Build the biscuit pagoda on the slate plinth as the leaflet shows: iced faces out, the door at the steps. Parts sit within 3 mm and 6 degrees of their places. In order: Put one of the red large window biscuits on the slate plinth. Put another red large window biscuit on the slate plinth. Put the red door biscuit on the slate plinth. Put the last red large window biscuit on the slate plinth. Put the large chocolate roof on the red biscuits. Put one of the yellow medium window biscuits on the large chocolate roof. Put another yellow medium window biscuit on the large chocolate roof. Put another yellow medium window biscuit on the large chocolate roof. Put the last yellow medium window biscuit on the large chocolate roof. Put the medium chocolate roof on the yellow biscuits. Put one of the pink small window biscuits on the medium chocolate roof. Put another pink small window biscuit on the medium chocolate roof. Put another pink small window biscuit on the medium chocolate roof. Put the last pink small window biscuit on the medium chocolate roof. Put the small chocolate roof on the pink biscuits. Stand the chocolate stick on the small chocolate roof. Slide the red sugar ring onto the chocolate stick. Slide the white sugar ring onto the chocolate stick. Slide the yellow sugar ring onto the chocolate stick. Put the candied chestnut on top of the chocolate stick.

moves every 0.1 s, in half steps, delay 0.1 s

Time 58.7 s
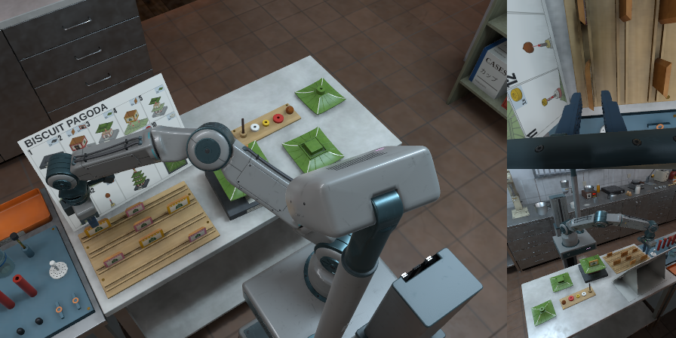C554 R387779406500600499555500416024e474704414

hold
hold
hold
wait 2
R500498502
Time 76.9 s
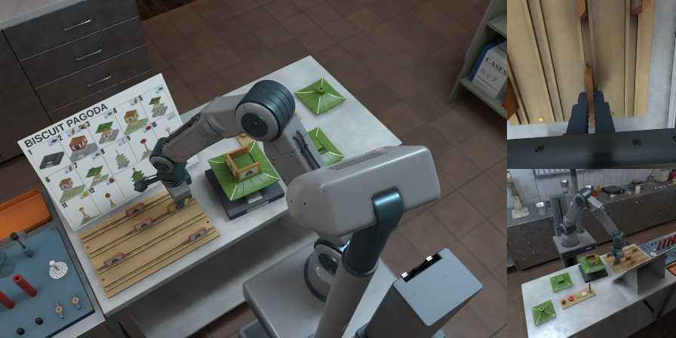C554 R442790427500600500445500583007e504669409

R502452500500490500500
R509422504500472500500e548468492
R521404511500454500500e564462492
R541394523500438500500
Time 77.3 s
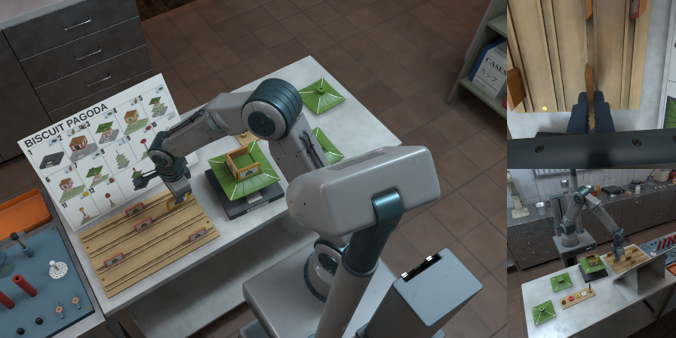C554 R444778428500600500434500575007e512664407

R561394528500430500500
R580406538500426498500
R592420545500426498500
R604438552500426498500
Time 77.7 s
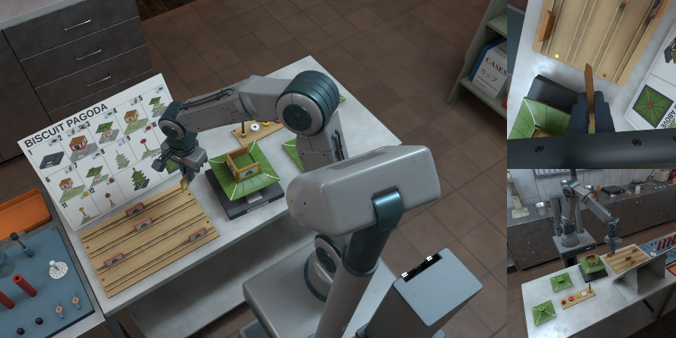C554 R454760433499600500409499541007e525657403

R611450554500428498500
R613460556500426498500
R611470556500428498500
R604486550500436498500
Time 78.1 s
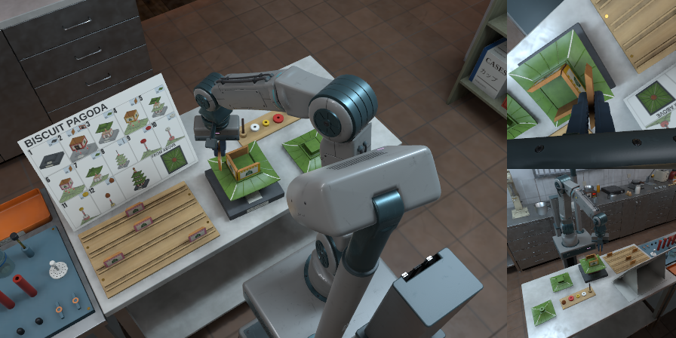C554 R476749444499600500400499491007e539652394

R587504544500448500500
R559520528500466500500
R531530517500484498500
R512522505
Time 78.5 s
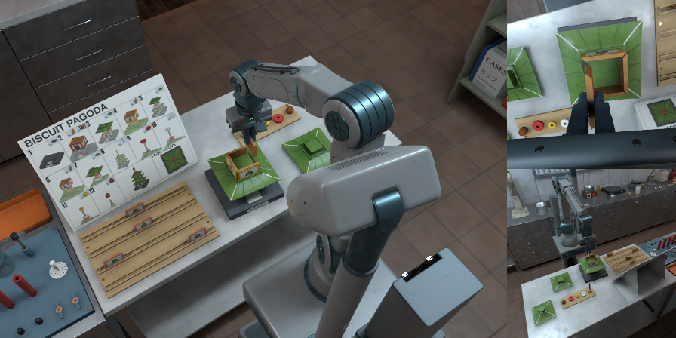C554 R494749453499600500411499454007e543651391

hold
R500500500500500500500
hold
hold
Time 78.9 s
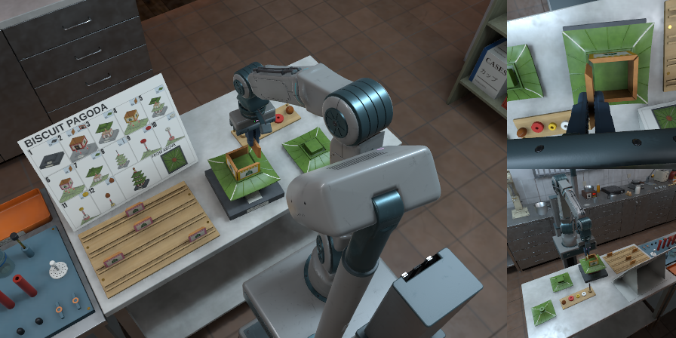C554 R495751454500600500412500453007e543651392

R500516500
R500534500
R500552500
R502556500
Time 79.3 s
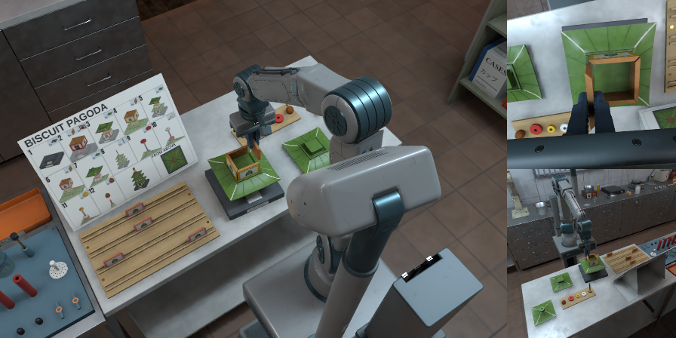C554 R495756454500600500412500453007e542652396

R500544498
R500530498
R498518500
R498512500
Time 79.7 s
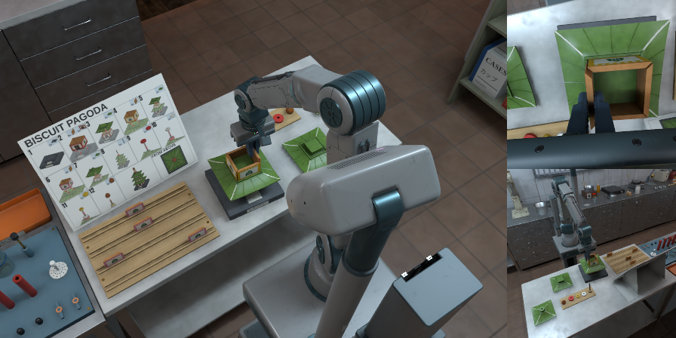C554 R495764454500600500412500453007e542653400

R498510500
R500510498
R502510500
R502508500
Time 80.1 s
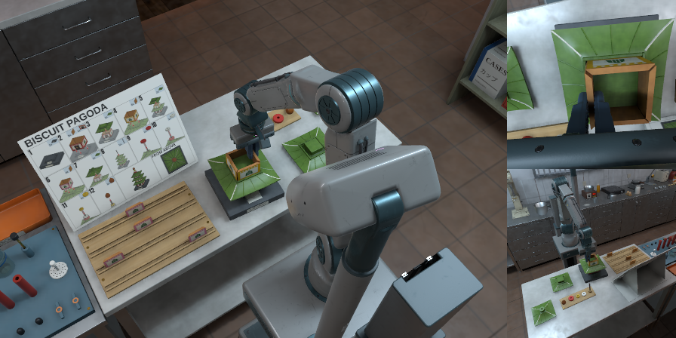C554 R495767454500600500412500453007e541654402

R500506500
hold
hold
hold
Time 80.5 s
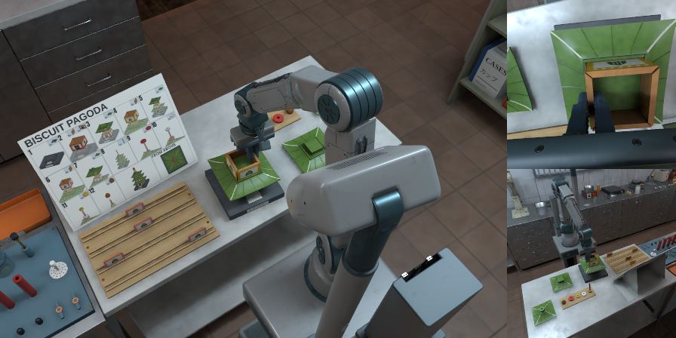C554 R495768454500600500412500453007e541654402

R500500500500500500517
hold
hold
hold
R500488500
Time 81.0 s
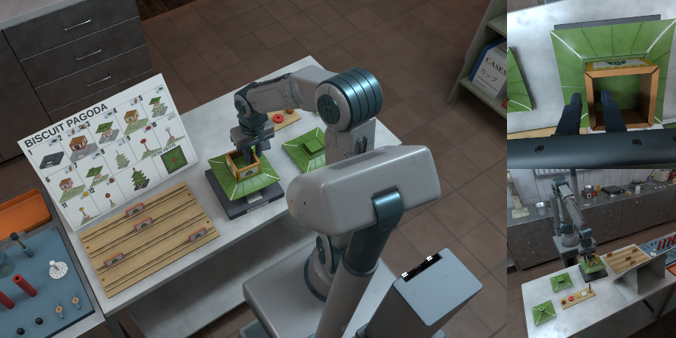C554 R495768454500600500412500453024e541654402

R500464500
R507450504
R519452510
R544474526500498500537
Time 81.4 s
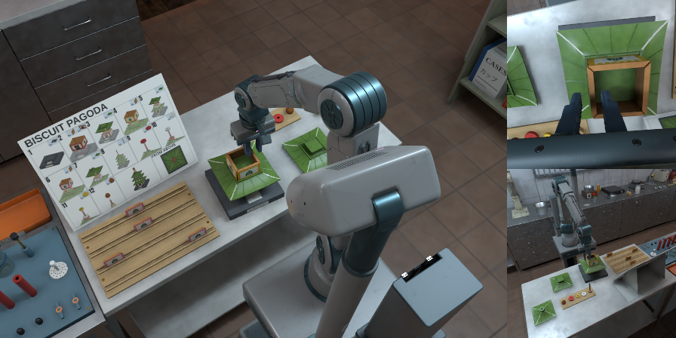C554 R496760454500600500412500453024e542652398

R570500542500496500500
R594526554
R605544562500496500500e530512544
R609554563
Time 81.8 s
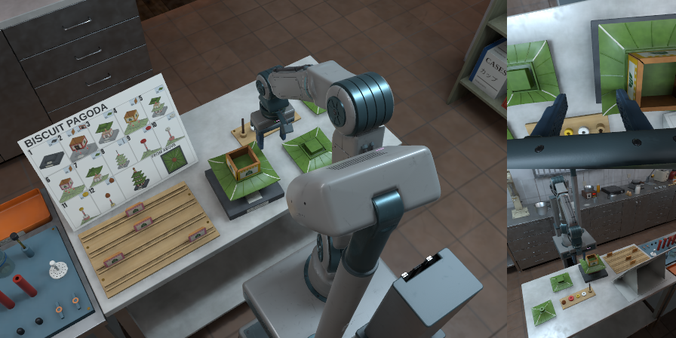C554 R514763465499600500413500451061e547653401

R611558565500496500500
R604560560
R595564556502496500500
R575560545
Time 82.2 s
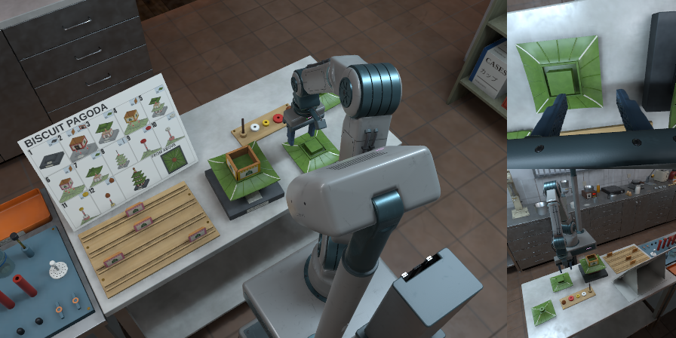C554 R535775477499600500414499449061e554658414

R548552527
R524534513
R507516504
hold
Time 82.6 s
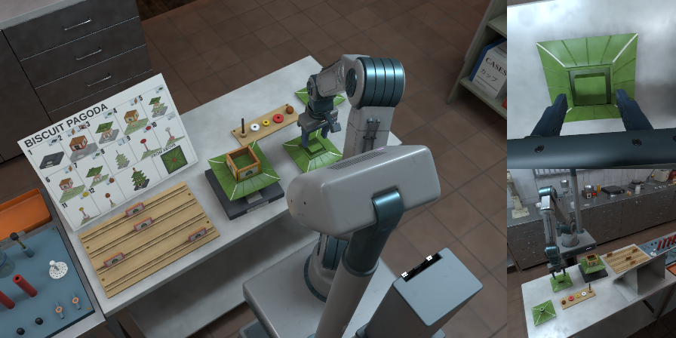C554 R542783481499600500414499449061e557661420

hold
hold
R500518500
R500534500
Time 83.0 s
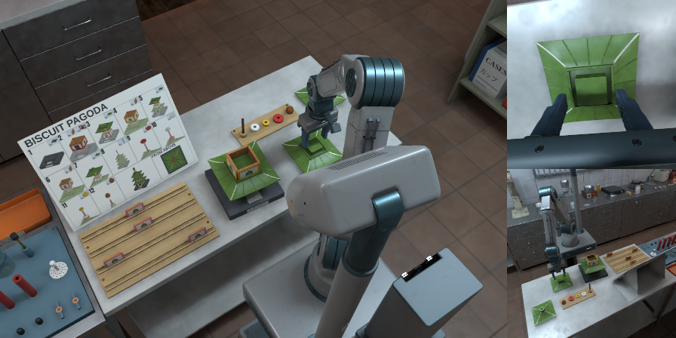C554 R542784481499600501414500449061e557662421

R500538500
R498526500
R500514498
hold
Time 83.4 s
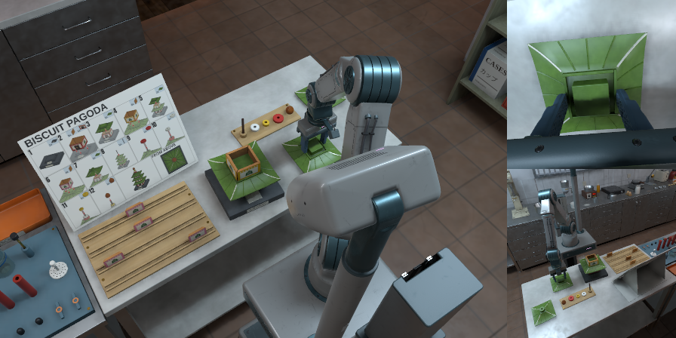C554 R542790481499600501414500449061e557664425

hold
R500500500500500500479
hold
hold
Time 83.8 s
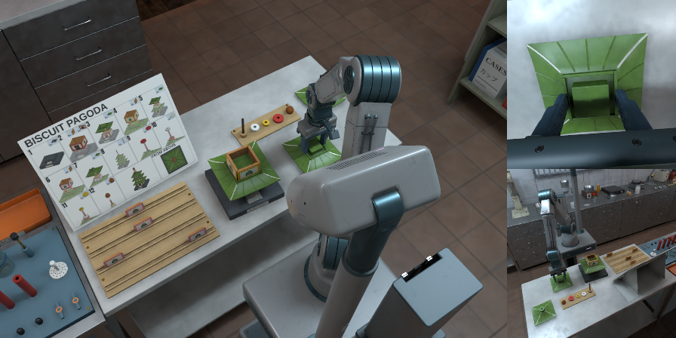C554 R542790481499600501414500449045e557664425

hold
hold
R500500500500500500497
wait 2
R500472500
R498440500
R493400498
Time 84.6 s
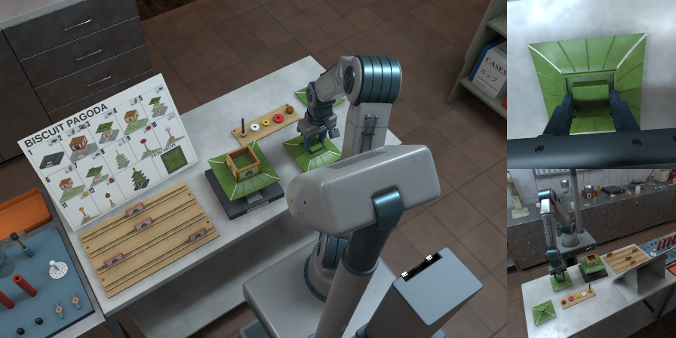C554 R542785481499600500414500449043e557662422

R485380491500502500500
R466374480
R447384468500502500500
R425402455500502500500
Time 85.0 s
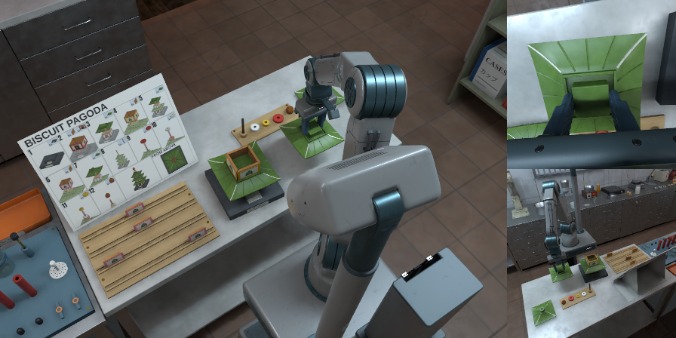C554 R535761477499600501414500450043e553654405

R408420445500504500500
R397442437
R390456433498502500500
R388470432498502500500
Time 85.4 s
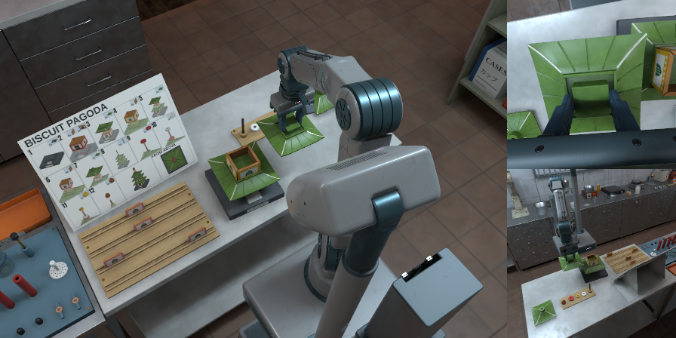C554 R515748465500600500413500451043e547651392

R386480432500502500500
R391494435500502500500
R400508441
R431526458
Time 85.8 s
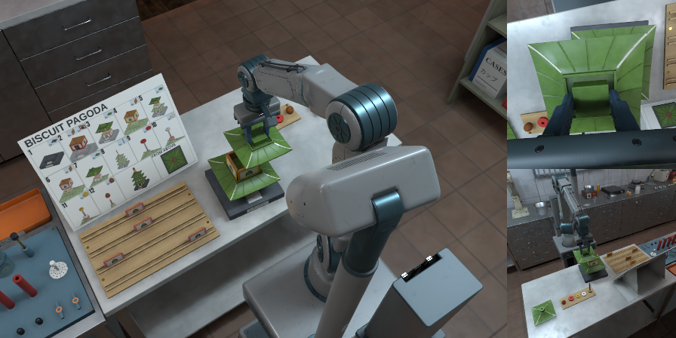C554 R496746453500600500412500453043e544650389

R461536477
R485526491
hold
hold
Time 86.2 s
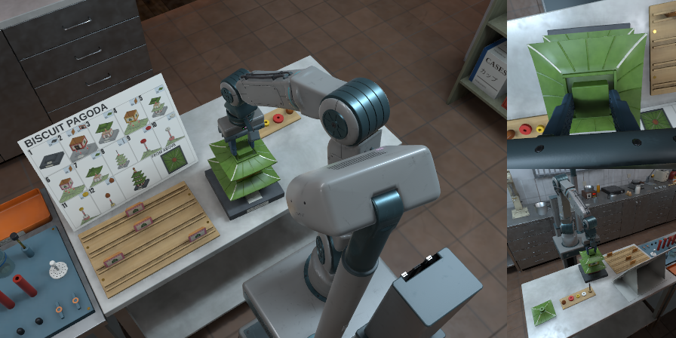C554 R488752448500600500412500452043e542651392

hold
hold
hold
R500508500500502500500
R500518500
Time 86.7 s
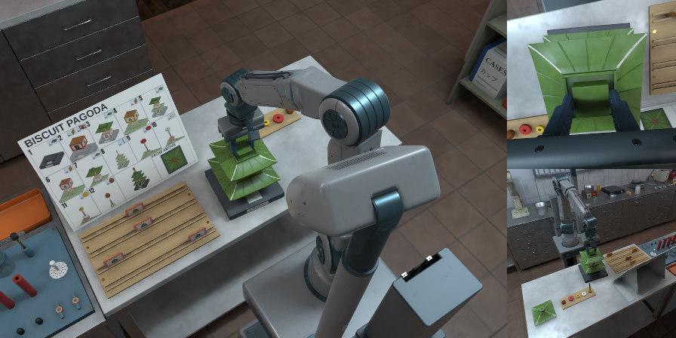C554 R488752448500600500412500453043e542651393

R500518500
R500512500
R502506500
R502506500
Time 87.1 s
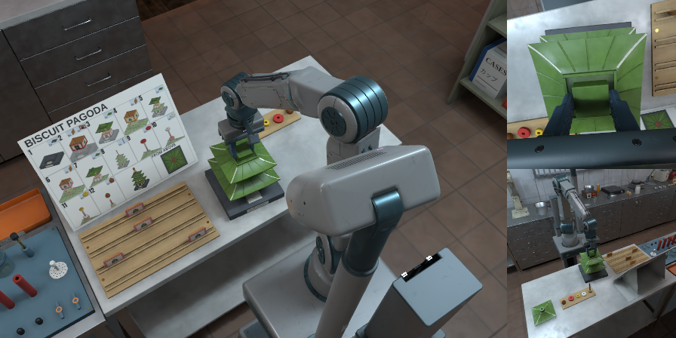C554 R488756448500600500412500453043e541652394

R500502500
hold
hold
R500500500500500500518
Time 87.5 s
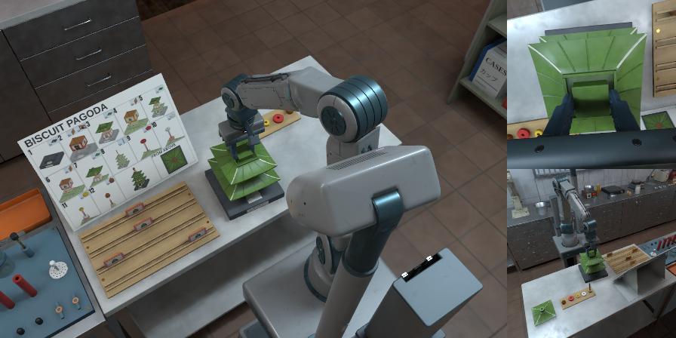C554 R488756448500600500412500453043e541652395

hold
hold
hold
R500490498
R497468497500504500500
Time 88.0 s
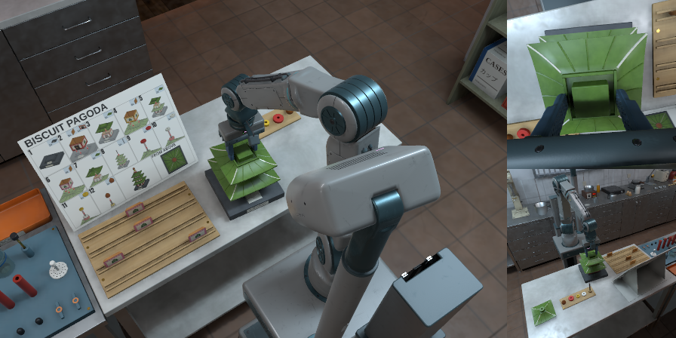C554 R488756448500600500412500453061e541652395

R487458481500518500464
R470466454500538500500
R448484425500560500500
R432504402500578500500
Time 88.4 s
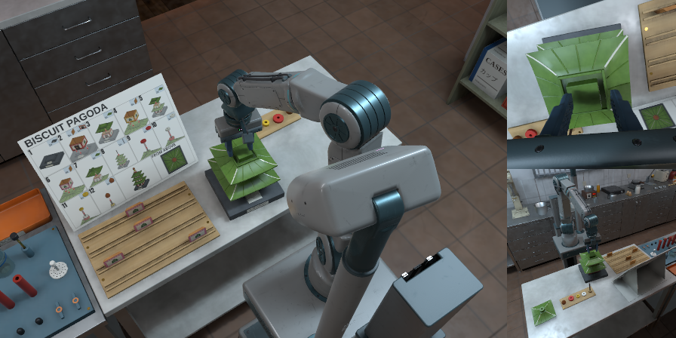C554 R484749442500600500405500470025e541650388

R422522390500588500500
R422536388500592500500
R426550395500594500500e468508527
R432568404500592502500
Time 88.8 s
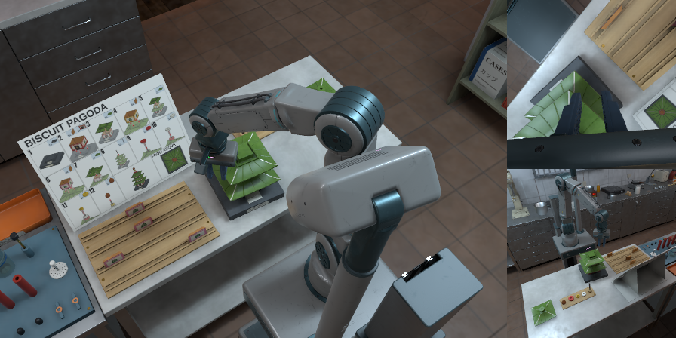C554 R469754420501600500405500531025e536651388

R442584420499588502500
R458600439499578502500
R474600461500560502500
R487580483500532502500
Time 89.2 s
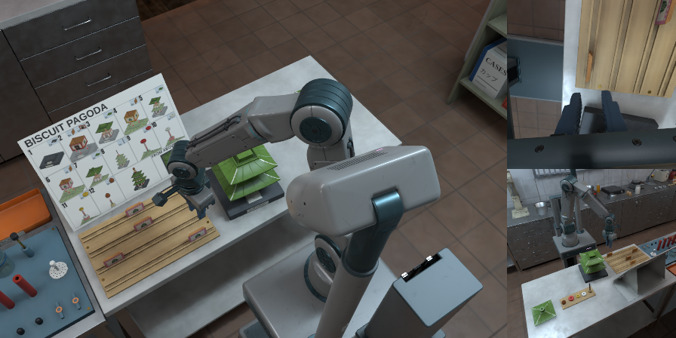C554 R459769406500600500433500574025e526655395

R496552493
hold
R500506502
hold
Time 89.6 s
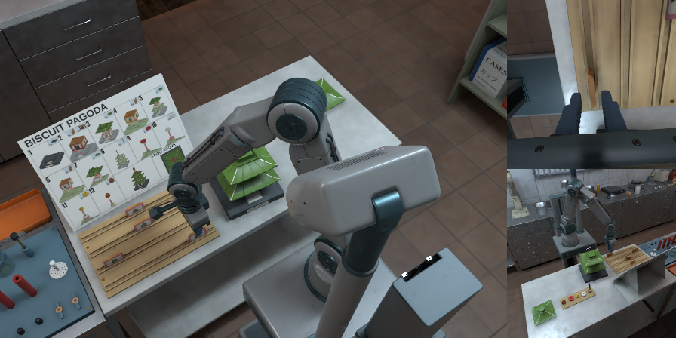C554 R457781403500600500444500583025e518658399

hold
hold
R500520500
R500540500
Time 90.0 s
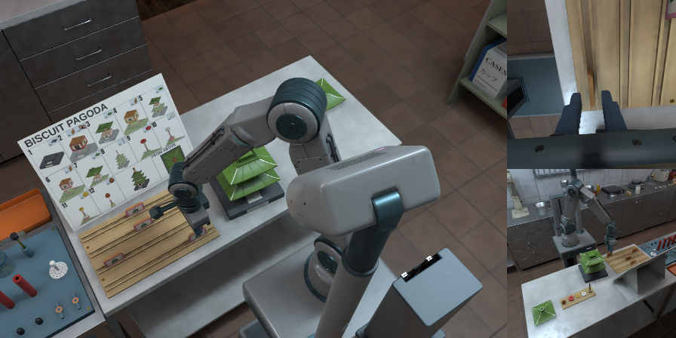C554 R457781403500600500444500583025e518658400

R500546500
R500534500
R500520500
hold
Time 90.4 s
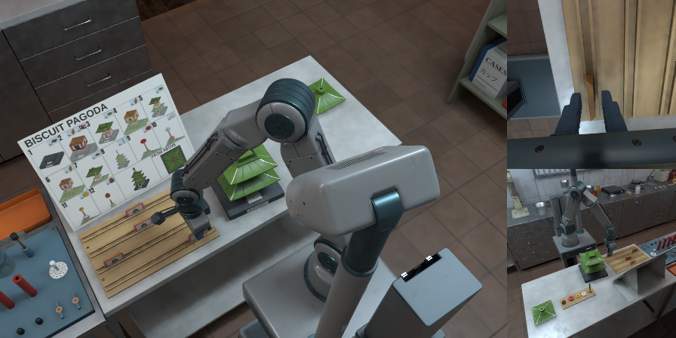C554 R457790403500600500444500583025e512662402

hold
hold
R500500500500500500483
hold
